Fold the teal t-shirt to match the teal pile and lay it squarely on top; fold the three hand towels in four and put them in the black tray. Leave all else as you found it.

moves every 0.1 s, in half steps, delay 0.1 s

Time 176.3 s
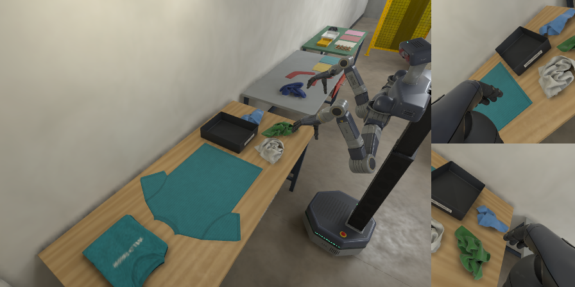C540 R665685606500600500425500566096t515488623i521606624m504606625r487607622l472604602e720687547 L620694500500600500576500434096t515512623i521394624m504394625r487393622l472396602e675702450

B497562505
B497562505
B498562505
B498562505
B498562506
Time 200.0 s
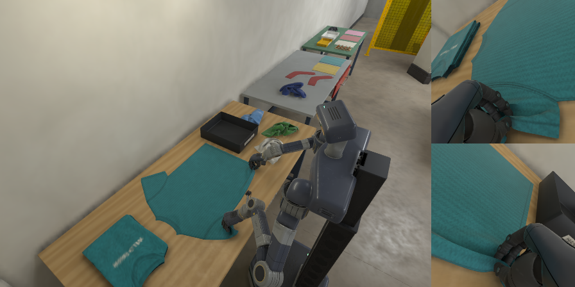C540 R567793535499600501418499557000t518543622i524558625m504559624r488556622l472558609e665738541 L521793428498600500600502495000t518453621i525442625m504444624r488446622l472444609e554752348

Ri497479491 Lm501508497r500501500l500501500
Rl500499500 Ll500501500
Ri502478491r500499499l500499500 Lm501508497r500501500
Rt506531482
Lt502472483m500508496
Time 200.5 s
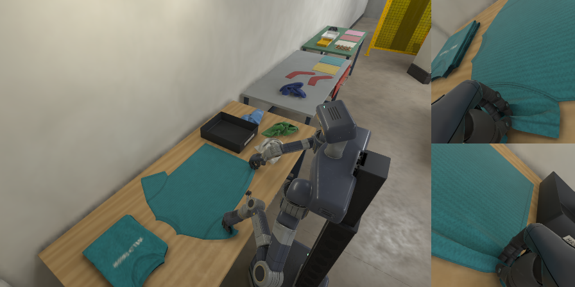C540 R567794534499600501418499557000t514544622i516559625m504558624r488555622l472556609e665738541 L521793428498600501600502495000t518453621i525441625m504444624r488447622l472445609e554752348

Rm501490496r500499500 Li495522490
R500500500l500499500 L500496500498502499500l500501500
R498494499497500498500 L497484500500506497500m501508496
R497488500496500495500 L496470502500510497500
R496484502496500495500i500478490r500499500 L495464504498512496500i498523490
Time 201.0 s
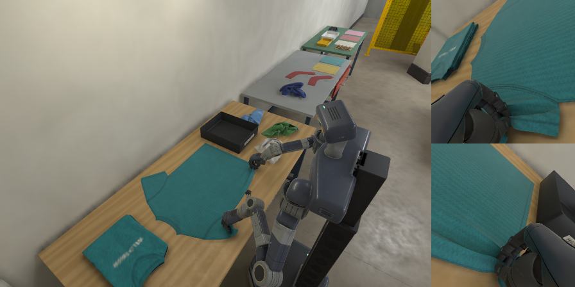C540 R567793535501600500418501557000t516543622i519559625m504558624r488554622l472555609e665738541 L521791428500600500600500492000t516453621i522441626m503445624r488447622l472446609e554752348

R498482503496500495500 L494462505498512496500
R498482503495500494500r500499500e482480517 L490460507501514496500
R495484504495500494500t504530483i492483493m500490496r500499500l500499500e478478519 L487462508501514496500r500501500
R494484505496500492500i491485494m500489496r500499500e478482516 L484464511499514494500
R492484504496500492500t505529483i493483493r500499500 L480464513498514496500
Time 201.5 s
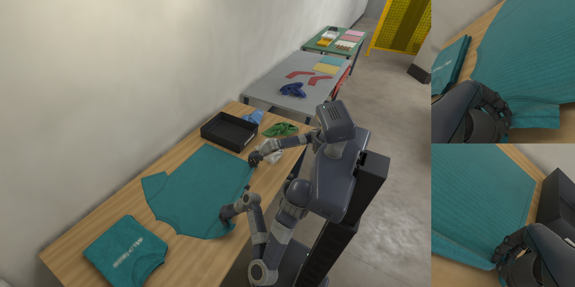C540 R565788536507600495418508557000t514547621i524555625m504558625r488553622l472554609e661733545 L518780430504600499598496479000t517453621i523441626m504445624r488448622l472446609e550751350

R491484506495500494500t507530482i497480490m501488495r500498500l500499500 L476466515498514496500
R490486510495500494500 L473466519499514494500
R488486509496500492500i497480490 L467466523501516496500
R486486509496500492500i500479490 L463470525500516497500
R486488509495500494500 L461474525498516496500
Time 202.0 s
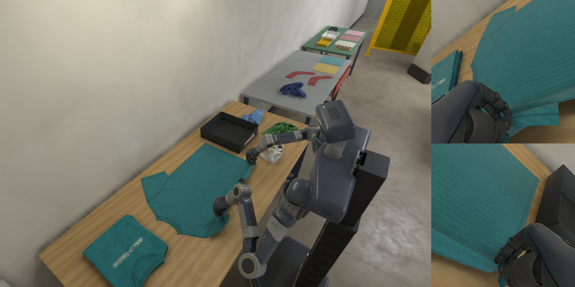C540 R562784538514599491419517556000t511547621i521556625m503559625r487552622l472553609e654729549 L510771436508600497593491466000t517453621i523441626m504445624r488448622l472446609e539748355

R486488509495500494500 L461476525498514496500e454470521
R486488512495500494500 L459478527498514496500e456468522
R486490512495500494500 L457478530498516496500e461470525
R483492512496500492500 L457482530501516496500e465472529
R483494512496500492500 L456486532500514497500
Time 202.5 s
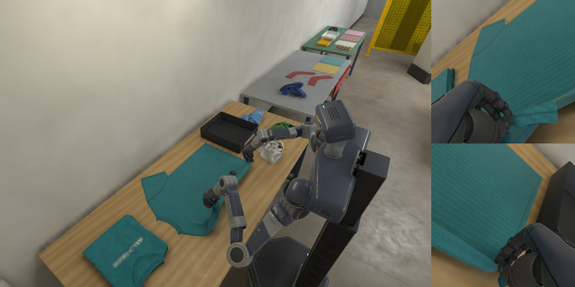C540 R559782541520597486420524555000t511547621i520556625m503559625r487551622l472553609e647726551 L500765443512599493587486454000t517453621i523441626m504445624r488448622l472446609e527740362

R484494511495500494500 L456490532498514496500
R483496512495500494500 L456494532498514496500
R483498512496500495500 L454500531498516496500
R483500512498500493500 L454502531498516496500
R483500512496500492500 L454504531497514498500e476476535
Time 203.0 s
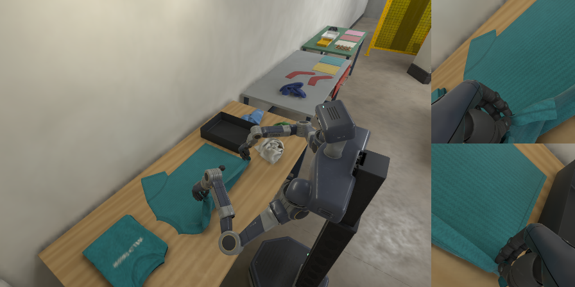C540 R553781544527594481422533554000t511547621i520556625m503559625r487551622l472553609e639724552 L485764453515598488578480440000t518452621i523441626m504445624r488448622l472446609e519734371

R482500511495500494500 L457506530498514499500e478476536
R484500511495500494500 L458508529498516499500
R487502510496500492500 L461510528497516498500
R484504511496500492500e467488497 L461514528497516498500
R484506511495500494500 L462520527497516498500
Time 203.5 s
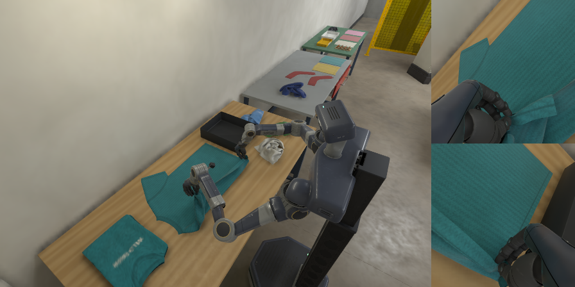C540 R549781547533592477425540552000t511547621i520556625m503559625r487551622l472553609e631722552 L474766461516597483569476431000t518452621i523441626m504445624r488448622l472446609e514728381

R487508510495500494500 L463524525497516498500
R490510507495500494500 L469528521497516498500
R491510506495500494500 L477530517497514498500
R494510505496500492500 L482530514497514498500
R495510504496500492500 L483530512497516498500
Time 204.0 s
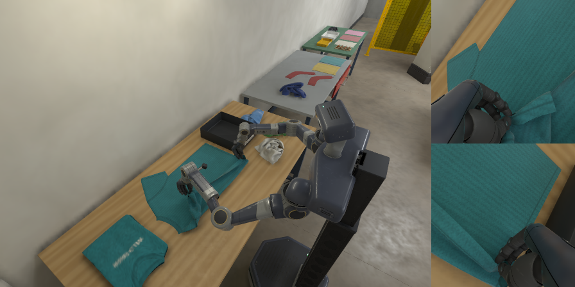C540 R545784550540587472428549549000t511547621i520556625m503559625r487551622l472553609e623721550 L464774468517596476555471422000t518452621i523441626m504445624r488448622l472446609e511725393

R496512502495500494500 L487532510496516499500
R496512502495500494500 L490534507496514499500
R498512503496500492500 L492534507497514498500
R499512502498500493500 L496532505498512499500
R500510500498500496500 L498526503497508500500m501508497
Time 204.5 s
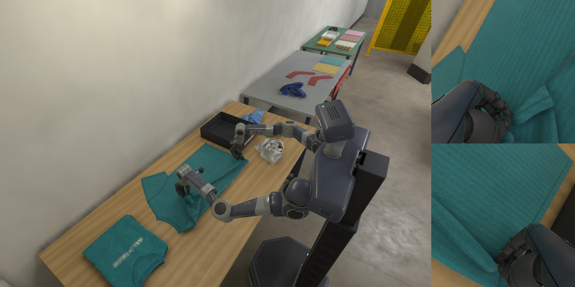C540 R544788551546583468432556547000t511547621i520556625m503559625r487551622l472553609e617721548 L461784471516594470543466416000t518452621i523441626m504445624r488448622l472446609e512725403

hold
L501500498500502500500
R503498500500500500500 L502498497i496524490
Lt503472484
hold
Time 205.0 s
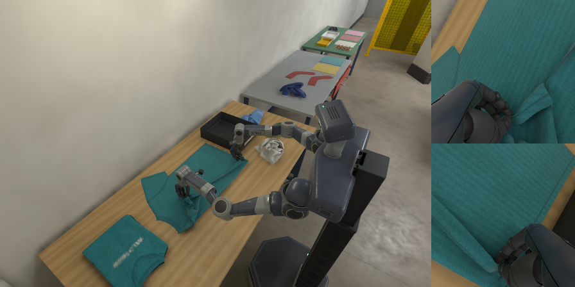C540 R544789551548582467433558546000t511547621i520556625m503559625r487551622l472553609e615722547 L460786471515594469540465415000t519452621i525441626m504446624r488448622l472446609e513726406

Lt501472483m500508496r500501500l500501500
Lt501471482i493524489
hold
hold
Lt503472483i498527489
Li499527488
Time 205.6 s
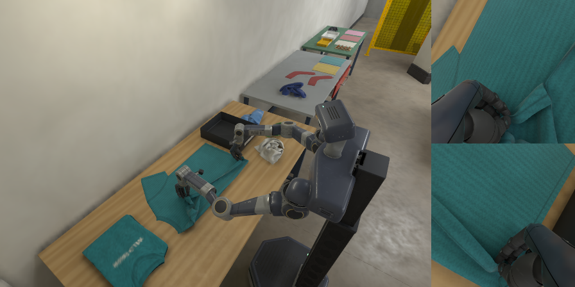C540 R544789551548582467433558546000t511547621i520556625m503559625r487551622l472553609e615722547 L460786471515594469540465415000t518451621i520439627m503447624r488449622l472447609e513726406

hold
Lr500501500
Lm502508496
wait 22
R503506500504500505500 L501512498502500501500
R503512500507500510500 L501522498505500504500t501475484
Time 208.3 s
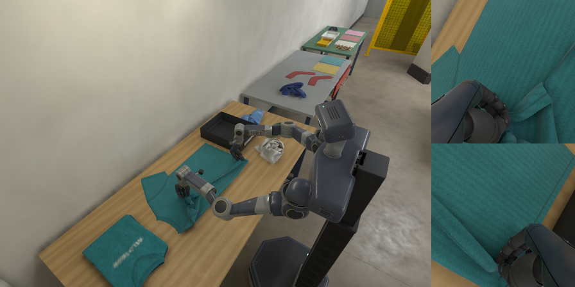C540 R544789551548582467433558546000t511547621i520556625m503559625r487551622l472553609e615722547 L460786471515594469540466415000t519449620i520438627m504447624r488450622l472447609e513726406

R501510498508500513500t507522489i500484493m502489496r500501500l500501500 L501518498506500502500t499483490i500523491m500505498r500498500l500499500
R501504498507500510500t505503499i501494498m502495499r500505500l500505500 L500506500506500502500t497501500i501512496m500498500r500494500l500495500
R501500498506500509500t504490503i500502500m501499500r500507500l500506500 L499500502505500504500t496514504i501505498m500494501r500492500l501494500
R500498500504500508500t504487503i499504500m500501500r500508500l500506500 L502498501503500502500t495517504i500503498m500493501r500493500l500494500
R500496500505500506500t504486502i499506500m500502499l500506500e506494505 L502498501504500501500t495518503i500500498m500492501r500494500l500494500
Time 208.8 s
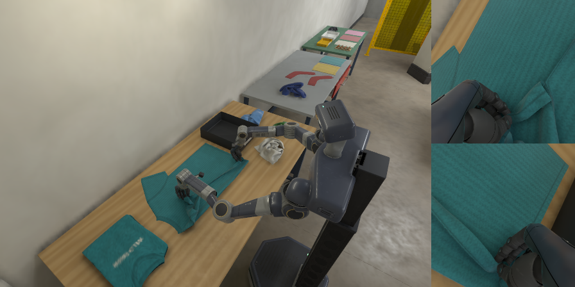C540 R543791552539588473428547550000t512543622i522556626m504559626r487556622l472557609e621724549 L459790472512595473541470414000t519454622i521440626m504445624r488445622l472443609e513729404

R499496502505500506500t501492501i500504500 L500498503506500502500t498509501i500497500m500496501r500496500l500495500e497496498
R496494502504500508500t500496500i500504500m500504500r500504500l500505500 L500496503t499504500i500496500m500496500r500495500l500495500e498496499
R497496500506500509500t499498500i500503500m500504500r500504500l500504500 L500496503503500502500t500502500i500495501m500497500r500495500l500495500e500500503
R497498500507500510500t499497500i500504500m500504500r500505500l500504500 L501498506508500503500t500503500i500495501m500496500r500496500l500495500
R498498503510500513500i500503500m500504500l500504500 L500498507511500506500i500496500m500497500r500497500
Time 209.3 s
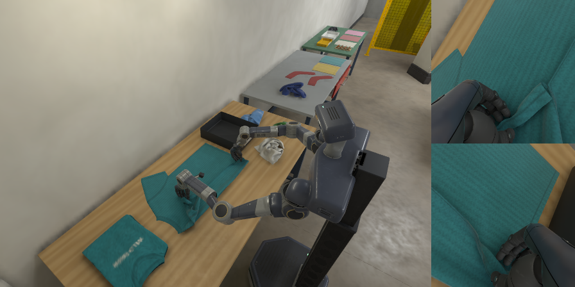C540 R542790552533592477424540552018t515530624i521563625m504563625r487564622l472566609e624724550 L459790473511597477541474413018t515470625i521437625m504437625r488436622l472434609e513729403

R495500504513500520500t500496500i500504500m500504500r500504500l500504500 L500500507514500508500t500504500i500496500m500496500r500496500l500496500
R492500507515500524500m500503500l500503500 L497500508518500509500
R491500506515500524500t500496500i500503500m500503500r500503500l500503500 L496500512518500509500t501504500i500497500m500497500r500497500l500497500
R491500506516500522500 L495500514518500509500
R490502507513500520500 L495502514517500508500
